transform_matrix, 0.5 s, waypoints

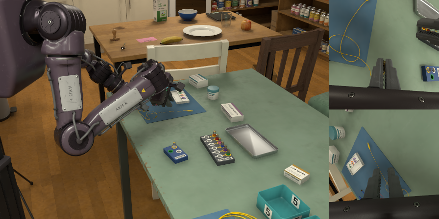R 396 -421 113, 60 -13 -79, -78 7 -62, 12. L 394 -324 76, 15 -73 -67, -69 -56 46, 3. Camera -760 -753 731, 84 26 -48, 28 -96 -2
right matrix: -0.137 -0.785 0.604 0.396 -0.989 0.072 -0.132 -0.421 0.060 -0.615 -0.786 0.113; gripper: 0.012
left matrix: 0.711 -0.687 0.149 0.394 -0.389 -0.561 -0.731 -0.324 0.586 0.462 -0.666 0.076; gripper: 0.003

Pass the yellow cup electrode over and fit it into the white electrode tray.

right matrix: -0.183 -0.697 0.693 0.399 -0.973 0.231 -0.024 -0.402 -0.143 -0.679 -0.720 0.123
left matrix: 0.960 -0.272 0.066 0.423 -0.129 -0.638 -0.759 -0.331 0.248 0.720 -0.648 0.089; gripper: 0.000
